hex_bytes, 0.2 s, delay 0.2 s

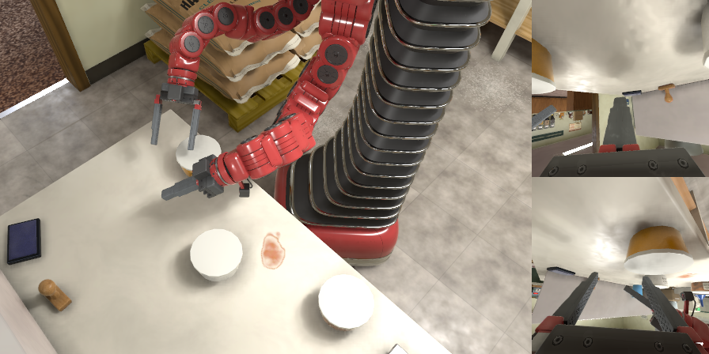R -220 857 701, -14 60 -79, 98 0 -18, 80. L -213 856 553, -86 51 -6, 7 0 -100, 0. Camera 936, 1 82 57, 100 -1 0

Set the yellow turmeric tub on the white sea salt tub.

84585D79B80080080000083979879483280481BFFF
